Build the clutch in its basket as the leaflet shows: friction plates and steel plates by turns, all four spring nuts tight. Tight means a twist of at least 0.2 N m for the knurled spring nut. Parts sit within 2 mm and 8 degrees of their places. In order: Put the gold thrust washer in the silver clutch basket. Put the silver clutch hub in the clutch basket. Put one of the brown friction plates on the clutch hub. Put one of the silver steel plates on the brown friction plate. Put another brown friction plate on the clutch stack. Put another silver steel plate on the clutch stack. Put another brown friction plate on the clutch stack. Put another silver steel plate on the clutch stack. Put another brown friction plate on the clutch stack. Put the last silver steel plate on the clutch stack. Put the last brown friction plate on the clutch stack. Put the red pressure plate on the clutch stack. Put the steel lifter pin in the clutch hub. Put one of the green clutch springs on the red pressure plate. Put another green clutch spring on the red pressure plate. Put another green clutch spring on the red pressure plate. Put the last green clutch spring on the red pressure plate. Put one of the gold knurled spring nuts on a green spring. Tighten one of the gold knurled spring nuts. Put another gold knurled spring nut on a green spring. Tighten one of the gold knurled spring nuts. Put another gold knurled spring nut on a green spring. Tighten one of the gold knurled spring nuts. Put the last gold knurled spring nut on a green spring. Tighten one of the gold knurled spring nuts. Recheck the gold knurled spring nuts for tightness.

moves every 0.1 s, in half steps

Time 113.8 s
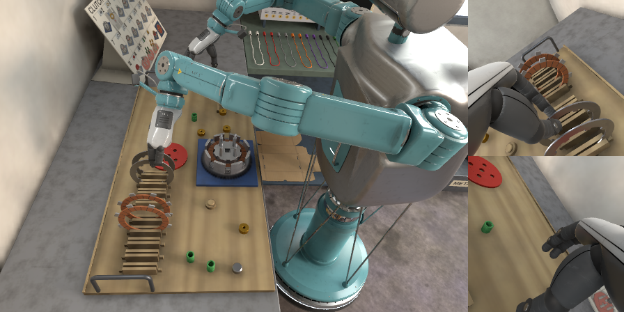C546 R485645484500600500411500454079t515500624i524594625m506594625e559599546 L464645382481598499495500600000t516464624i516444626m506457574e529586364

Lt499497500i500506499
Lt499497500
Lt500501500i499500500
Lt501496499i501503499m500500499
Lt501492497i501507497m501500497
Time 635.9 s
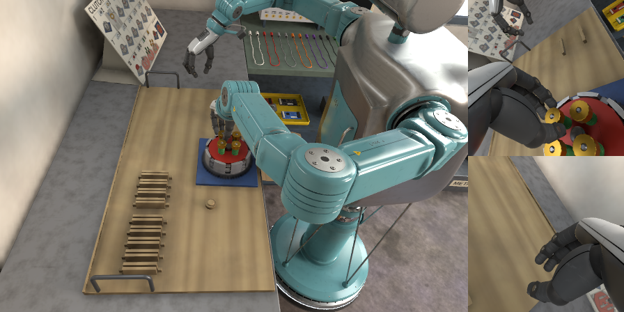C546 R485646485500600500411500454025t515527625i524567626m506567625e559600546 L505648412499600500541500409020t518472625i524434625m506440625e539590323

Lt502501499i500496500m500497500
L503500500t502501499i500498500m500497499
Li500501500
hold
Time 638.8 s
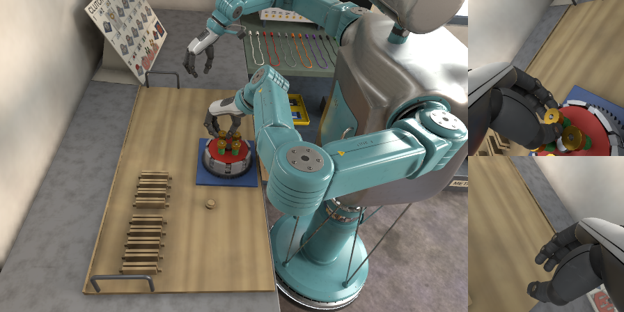C546 R485646485500600500411500454025t515527625i524567626m506567625e559600546 L505648412500600500595500468015t515469623i524438625m505440625e535596331

L501500502499562498500t503475491i497515495m500515493
L503500500499586498500t502478492i497514495m500513494
L503502500499592498500t500476491i497515495
L504500502502592499500t497471488i497518493m500513493
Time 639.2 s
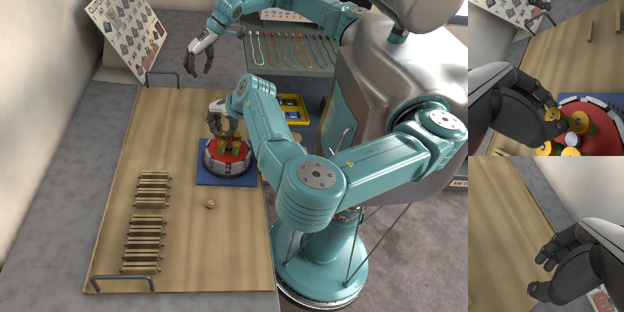C546 R484646485500600500411500454025t515527625i524567626m506567625e559600546 L505648412500600498565499424014t522469624i523437626m505444624e538597323

L504500502502590499500t494472488i498520492m500512494
L505500503503574500500t495471488i497522492
L505498503503542500500t494472489m501510496e496506508
hold
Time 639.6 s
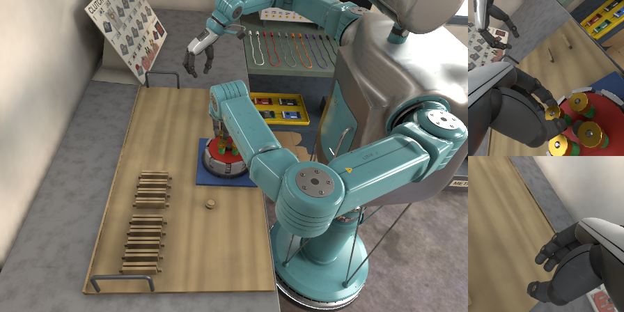C546 R484646485500600500411500454025t515527625i524567626m506567625e559600546 L504648412499600500521500402011t522468623i524435626m505448624e539599323

L508498504t491473488i497524491m501507496
L511498504499504498500
Lt489472488m500506496
hold
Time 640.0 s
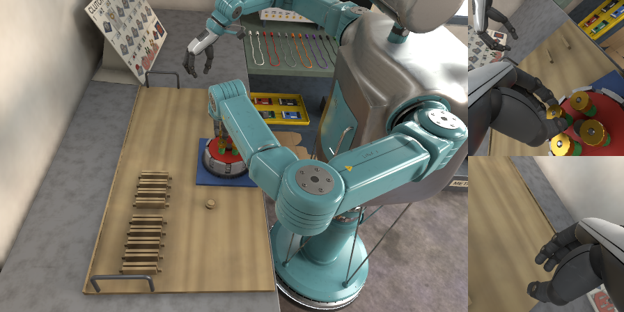C546 R484646485500600500411501454025t515527625i524567626m506567625e559600546 L504648412499600500520500402011t523468624i526436626m506448624e538599324

L503498500500500500500t488472488
hold
hold
Lt487472487i494523491m500505496
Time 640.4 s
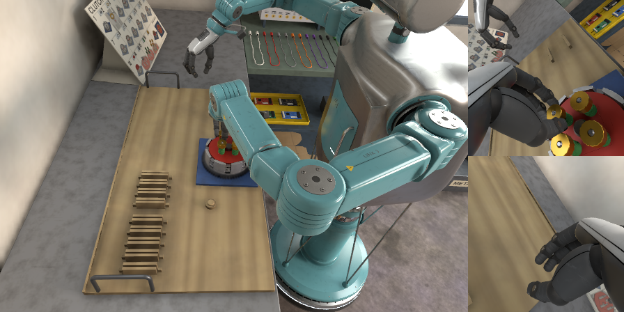C546 R485646485500600500411500454025t515527625i524567626m506567625e559600546 L504648412499600500522500402011t522468624i526436626m506448624e539599324

L500500500500500500500
Lt486472487m500505497
hold
Lt485473488
Lt490478491i497519493m500504497
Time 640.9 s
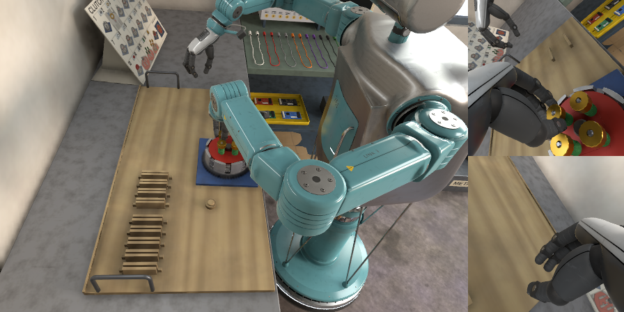C546 R485646485500600500411500454025t515527625i524567626m506567625e559600546 L504648412498600500523500403011t522468624i524435626m506448624e539599323

L507498502500484497500t494492497i499508498m500501499
L511498504500460497500t500501500i500499500m500499500
L511498504500466497500t501501500m500499500
L508498504502486499500t502501500i499498500m500498500
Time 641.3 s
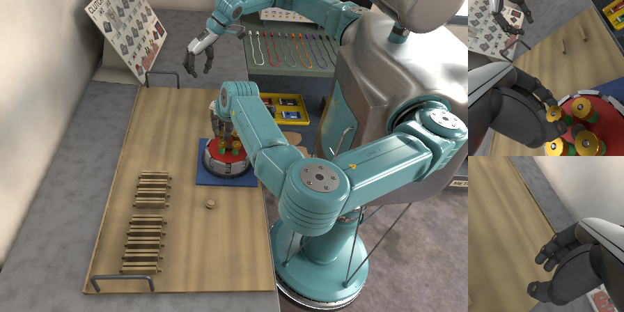C546 R484646485500600500411500454025t515527625i524567626m506567625e559600546 L504648412499600499542500409016t520470624i525433626m506446624e539597322

L508500504t502501500i499498500m500498500
Lt501504500i500495500m501493500
Lt497505500i500497499m501487500
Lt495504500i500500499m501485501
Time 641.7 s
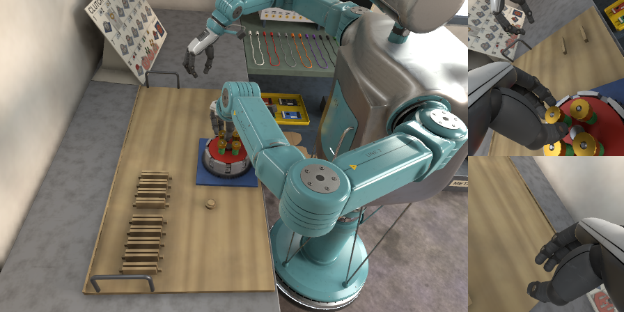C546 R485646485500600500411500454025t515527625i524567626m506567625e559600546 L505648412499600500542500409026t520474624i524430626m506436624e539597322

L505500503499496498500t494503501m501487501
L500500500499468498500t497500501i500502500m500495501
L499500498500438500500t498499500m500501500
L500500500501448502500m500504500
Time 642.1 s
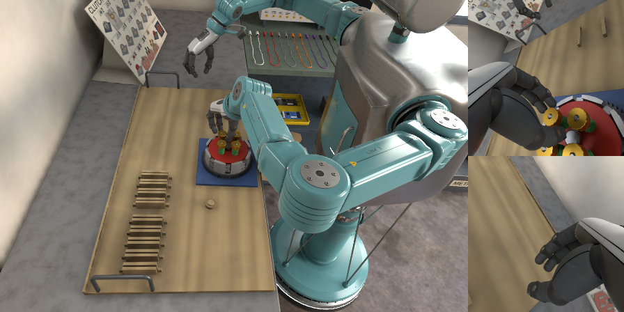C546 R485646485500600500411500454025t515527625i524567626m506567625e559600546 L505648412500600499566500425029t516475625i524432626m507430625e539596323

L498500501501476502500
hold
L500500500
hold
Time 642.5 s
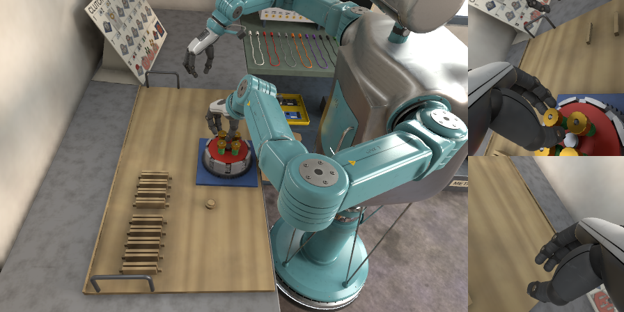C546 R485646485500600500411500454025t515527625i524567626m506567625e559600546 L505648412499600500570500428027t515475624i524432626m507432625e538596324

hold
L500494500
L500488500
L500482500
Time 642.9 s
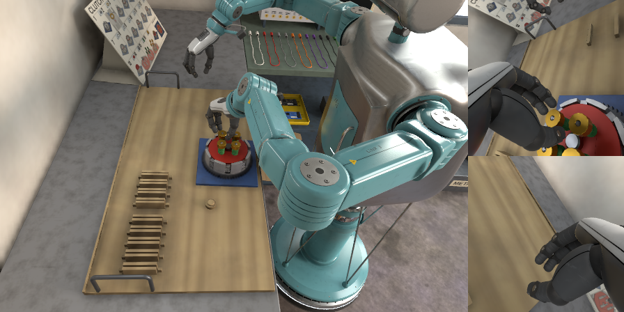C546 R485646485500600500411500454025t515527625i524567626m506567625e559600546 L505646412499600500570500428027t515475624i524432626m507432625e539595324

L500478500
L500480500499500498500
L499486498
L500492500
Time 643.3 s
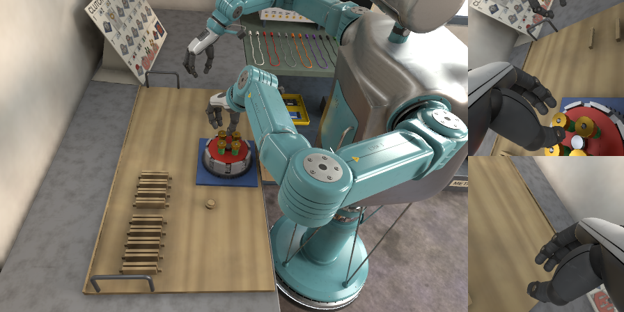C546 R485646485500600500411500454025t515527625i524567626m506567625e559600546 L505643412500600499570499428027t515475624i524432626m507432625e539593324

hold
hold
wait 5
L501500502500506500500e502494496
L504498502500512500500
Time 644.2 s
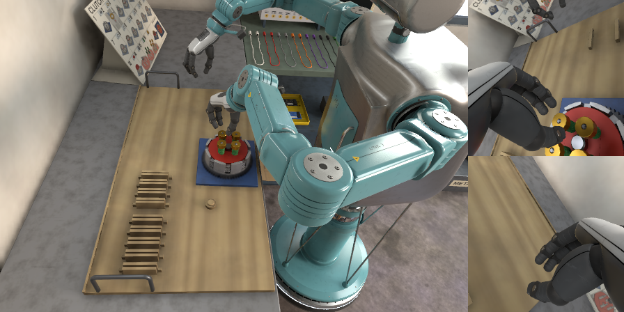C546 R485646485500600500411500454025t515527625i524567626m506567625e559600546 L505643413500600499568500427027t515475624i524432626m507432625e539592324

L506496501500520500500
L507494499500528500500
L509496498500532500500
L510496500502534499500
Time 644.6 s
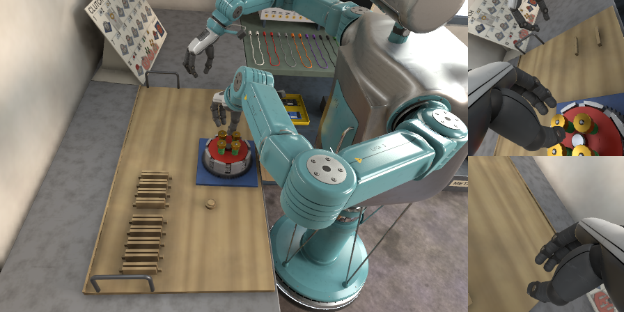C546 R485646485500600500411500454025t515527625i524567626m506567625e559600546 L507642412500600499553499415027t515475624i524432626m507432625e539592322

L510498500502536499500
L510500500500536500500
L510500500500536500500
L511500501500536500500e498506501
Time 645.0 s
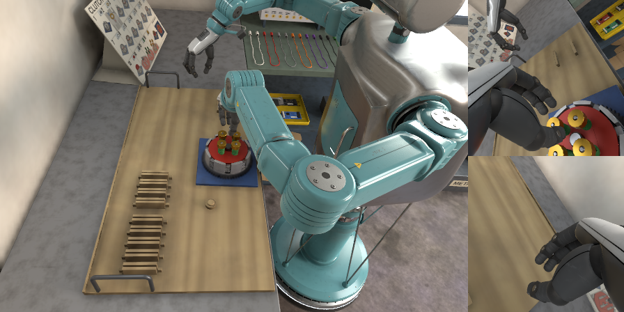C546 R485646485500600500411500454025t515527625i524567626m506567625e559600546 L509642412500600500529500404027t515475624i524432626m507432625e540595322

L511500501500536500500e497506505
L510500500500538500500e495510507
L510500500500538500500
L510502500500536500500
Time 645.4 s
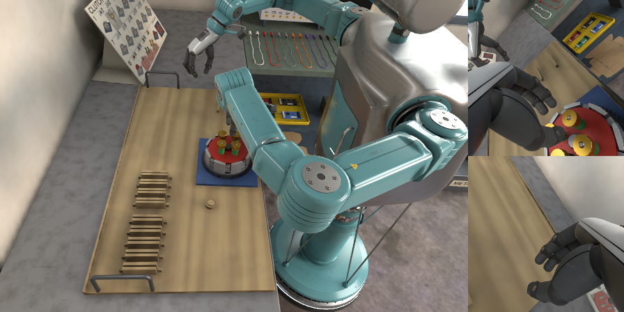C546 R485646485500600500411500454025t515527625i524567626m506567625e559600546 L511642412500600500502500400027t515475624i524432626m507432625e539597323

L510500500500536500500
L512500498500536500500
L510504500500532500500
L507508499500528500500
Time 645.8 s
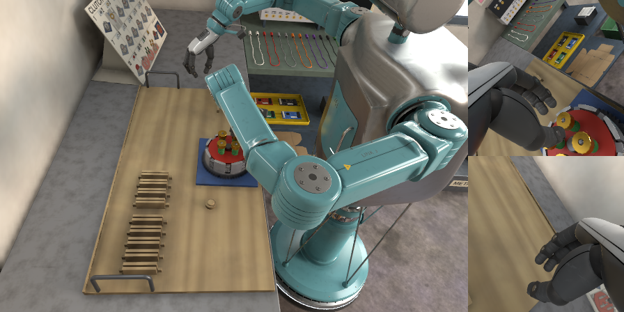C546 R485646485500600500411500454025t515527625i524567626m506567625e559600546 L513642412500600500479500402027t515475624i524432626m507432625e537600326

L506510501500520500500
L503510500500510500500
L503508500499504498500
hold
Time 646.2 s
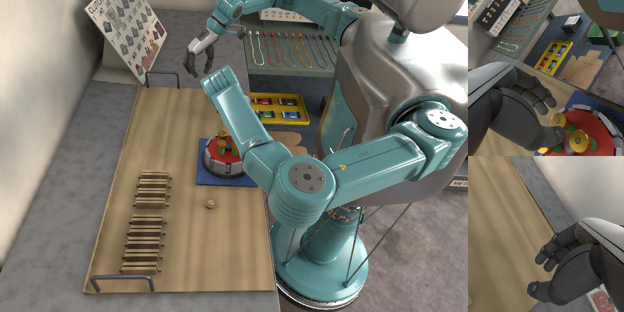C546 R485646485500600500411500454025t515527625i524567626m506567625e559600546 L515644412500600500466500406027t515475624i524432626m507432625e536602328

L500500500500500500500
hold
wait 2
L500506500t500499500i500502500
L499510498t500494499i499504499m499503499
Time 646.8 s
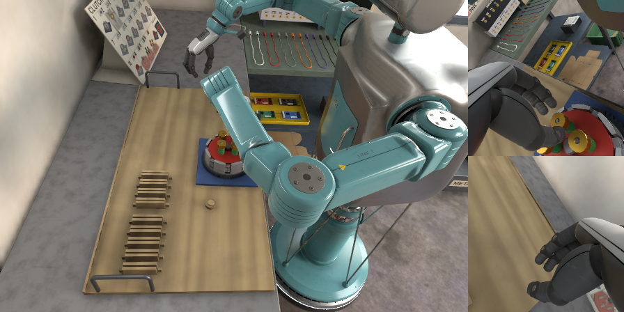C546 R485646485500600500411500454025t515527625i524567626m506567625e559600546 L515644412500600500466500406027t515474624i524433626m507432625e536602328

L497516500t500499500i500501500m500501500
L498518501i500499500
L500516500
L500512500498500501500e500496500
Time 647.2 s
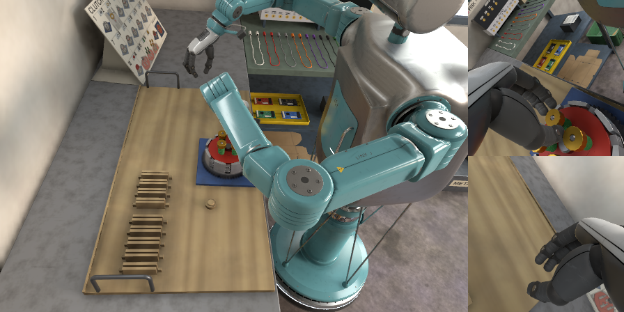C546 R485646485500600500411500454025t515527625i524567626m506567625e559600546 L514648412500600500466500406024t515473624i524433625m507433625e536604328

hold
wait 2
Lt501502501
L502502499i500503500m500502500
Li500505500m500504500
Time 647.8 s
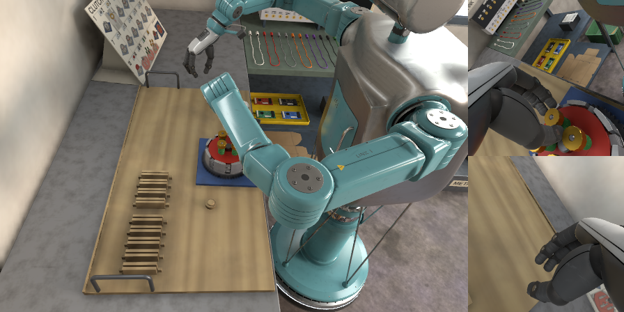C546 R485646485500600500411500454025t515527625i524567626m506567625e559600546 L514648412499600500466499406023t514473624i524434625m507434625e536603328

L502502499t501501500i500505500m500504500
Li500505500m500505500
Lt501501500i500501500m500505500
Lt501499500i500502500m499500500
Lt502486497i499507498m499504498
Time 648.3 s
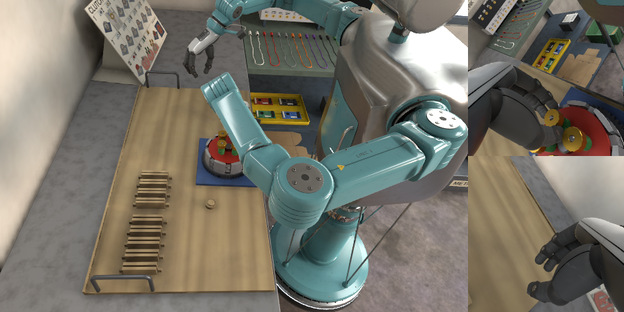C546 R485646485500600500411500454025t515527625i524567626m506567625e559600546 L515648413500600500466499406020t514473624i524438626m506438625e536603328

Lt503475492i498513495m499509495
L500500500500506500500t504468487i497517493m499514493
L500500500500540500500t504473489i497515494m500512494
L500500500500576500500t504480494i497512496m500509497
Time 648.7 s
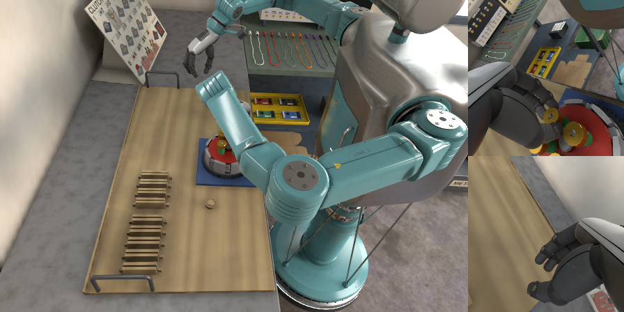C546 R485646485500600500411500454025t515527625i524567626m506567625e559600546 L514648412499600500449500414015t516469624i525438626m506440624e535604331

L500500500500594500500t502481494
L502500499500598500500t499478492i497515495m500509496e473494588
L502500499497598500500t496475490i497517494m500509496
L503500497497592500500t493472488i497520492m500509495
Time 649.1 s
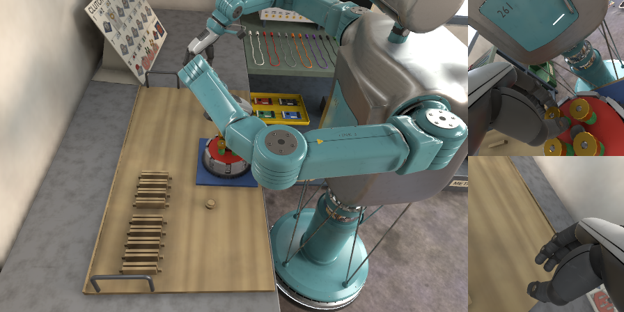C546 R485646485500600500411500454025t515527625i524567626m506567625e559600546 L514648413500600500405500468012t526468623i523437626m505444623e530604349

L502500496498558501500t490473488
L502498496498522501500t486474489m501506497
Lm501505497
Lt487473488
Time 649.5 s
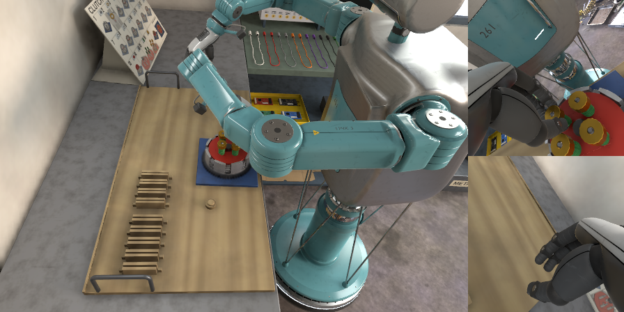C546 R485646485500600500411500454025t515527625i524567626m506567625e559600546 L514648413500600500401500485012t523468624i523436626m505445623e529603356

hold
L502500499500500500500
Lt486473488m501504497
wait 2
L500500500500500500500t484473488
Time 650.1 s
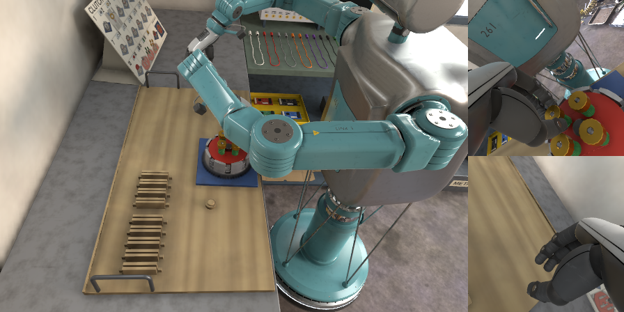C546 R485646485500600500411500454025t515527625i524567626m506567625e559600546 L514648413500600500401501484013t523468624i523436626m505445623e529604356

hold
hold
hold
L500500500500500500500
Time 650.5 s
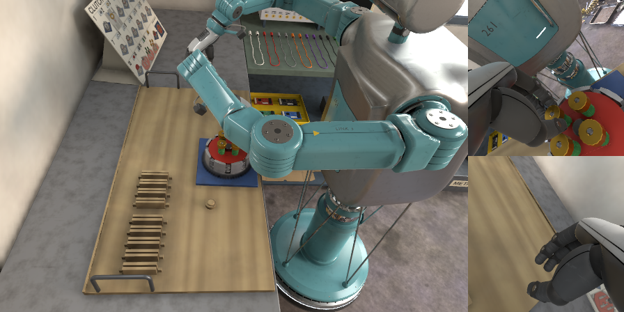C546 R485646485500600500411500454025t515527625i524567626m506567625e559600546 L514649413501600500401501483013t522468624i524436626m505444623e529604356

hold
hold
hold
hold
L502498496498482501500t494485495i499512496m500502499
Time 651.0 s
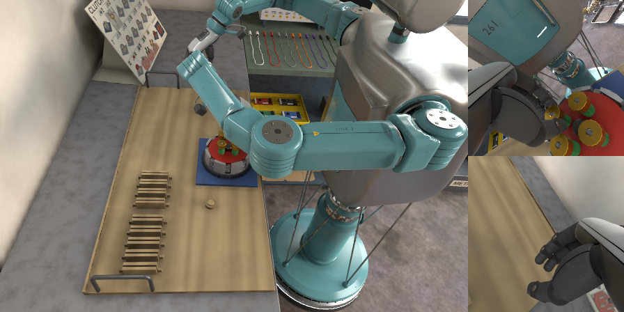C546 R485646485500600500411500454025t515527625i524567626m506567625e559600546 L514649413501600500402501482013t521468624i524436626m505444623e529604356

L505498493498458501500t499499500i500501500m500501500
L505498493500466500500t501501500i500499500m500499500
Li499498500m500498500
Lt502500499i499497500m500498500
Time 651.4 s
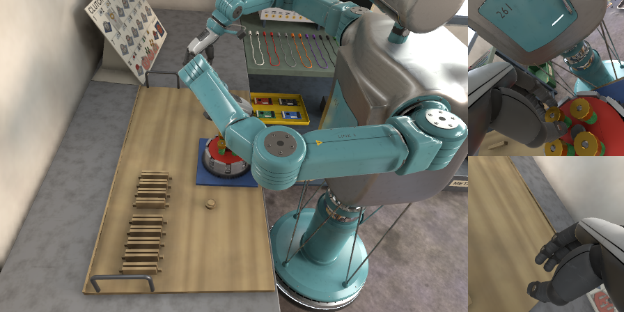C546 R485646485500600500411500454025t515527625i524567626m506567625e559600546 L514648413500600500408500461018t520471624i524434626m505443624e530605349

Lt501501499i499497500m500497500
Lt501502499i500497500m500496500
L500500497m500496500
Lt501501500m500497500
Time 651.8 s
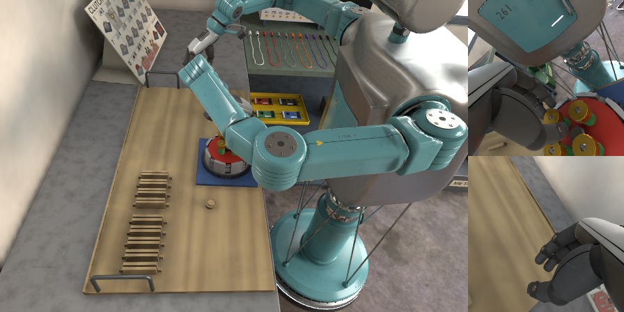C546 R485646485500600500411500454025t515527625i524567626m506567625e559600546 L515648412500600500408500462024t521473623i523431626m505438624e530605349

hold
Lt500500501m501500500
Lt498499500m501499500
L500500500500492500500t496500501i500501500m501497501
L500500500500458500500t495501500i500501499m501496501
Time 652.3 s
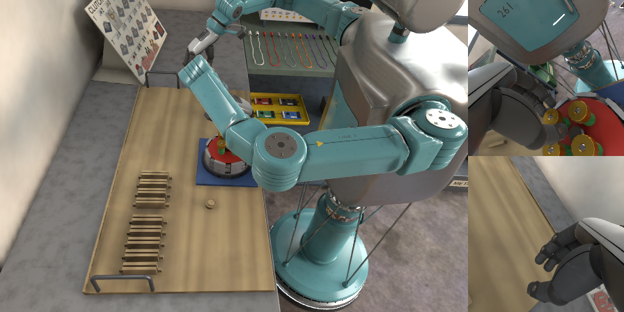C546 R485646485500600500411500454025t515527625i524567626m506567625e559600546 L515648413500600500410500456026t519474624i524431626m506435624e530605349

L500500500500432500500e514500435
L500498497500450500500t497500500m500498501
hold
Lt499500500
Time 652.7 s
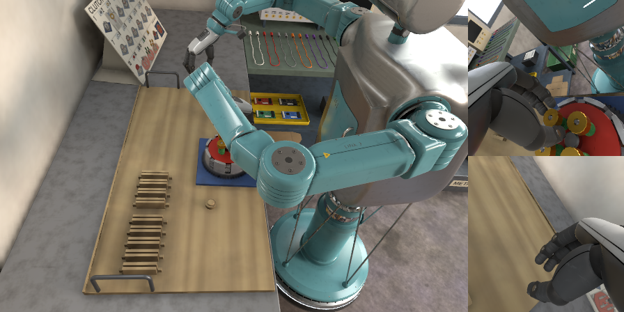C546 R485646485500600500411500454025t515527625i524567626m506567625e559600546 L515648412500600500426500433027t515474624i523432625m506432625e532605340

hold
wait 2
Lm500501500
L498502501t500498500
L498502501500492500500t500493499i500503500m500504499
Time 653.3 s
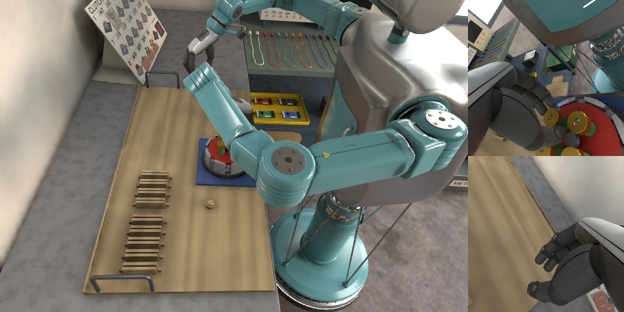C546 R485646485500600500411500454025t515527625i524567626m506567625e559600546 L514648412500600500426500433027t515474624i523432625m506433625e532605340

L498502501500454500500t500499500i500501500m500501500
L500500500500422500500t500501500m500499500
L503498500503440500500
L503498500503476500500
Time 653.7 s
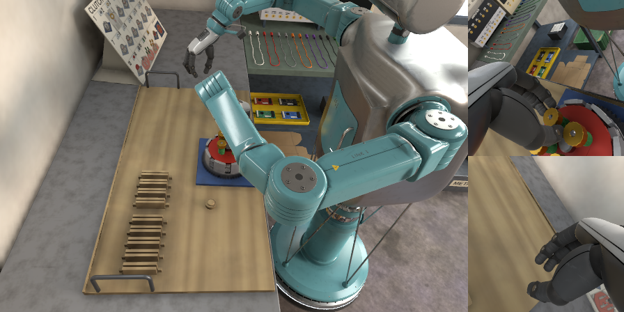C546 R485646485500600500411500454025t515527625i524567626m506567625e559600546 L514648412500600499455499411024t515473624i523433625m506434625e535605330

hold
Lt500501500i500502500m500503500
Li500504500m500505500
Li500504500m500505500
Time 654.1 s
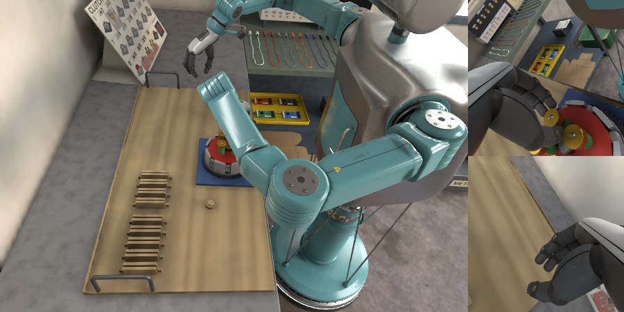C546 R485646485500600500411500454025t515527625i524567626m506567625e559600546 L515648413500600500459500409024t515474624i523435625m506435625e535605330

Li500504500m500505500
Li500504500m500505500
Li500505500m500501500
Lt501494499i500502499m500503498
Lt502482495i499507497m500508496
Lt503473491i498512495m499513494
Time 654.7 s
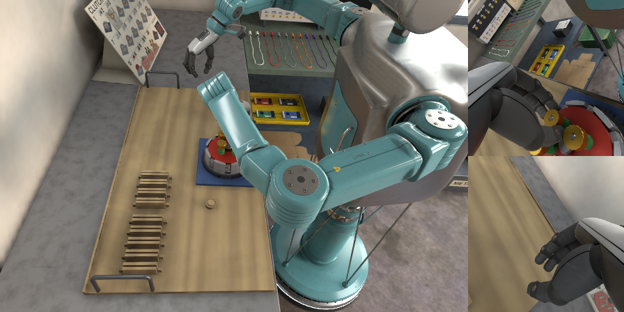C546 R485646485500600500411500454025t515527625i524567626m506567625e559600546 L515648413500600500459500409018t515472624i524439625m506440625e535605330

Lt502479493i498510496m499510495
L500500500500508500500t502480494i498511496m500511495
L500500500498542501500e485496535
L500500500498580501500m500510496
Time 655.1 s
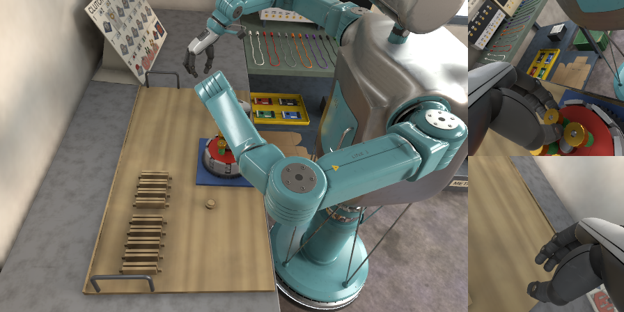C546 R485646485500600500411500454025t515527625i524567626m506567625e559600546 L515648413500600500448500415016t516471624i524439625m507441625e534605333

L500500500499600498500
L500500500499598498500t498479493i498512496e477492593
L500500497500562500500t494476491i498515495m500509496
Lt491474490i497517494m500508496
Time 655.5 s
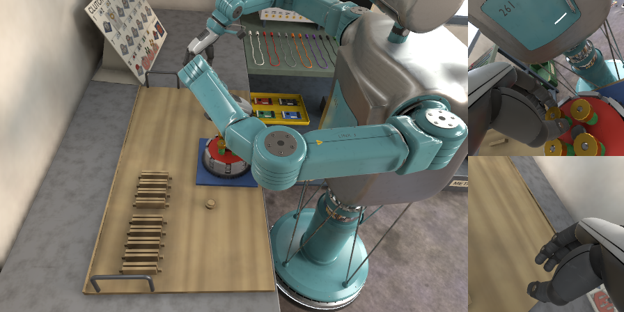C546 R485646485500600500411500454025t515527625i524567626m506567625e559600546 L514648413500600500408500461014t524470624i524437625m506445624e530604349

L502500496498504501500t490472489i497519493
hold
hold
hold
